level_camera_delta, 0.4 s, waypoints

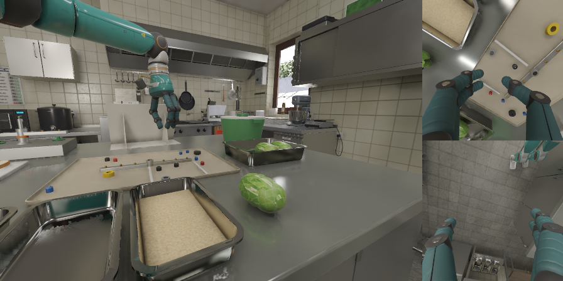R 519 -217 -219, 0 100 0, -71 0 71, 126, tips 0 -75 146, 12 74 147, -12 74 147. L -148 42 552, 8 100 -3, -82 8 57, 31, tips 0 25 146, 12 -23 147, -12 -24 147. Base. Head 45 10. Camera 227, 0 17 98, 100 0 0

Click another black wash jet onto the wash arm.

R500500500500500500500 L458600557500511503501t500500500i500500500m500500500 B500500500
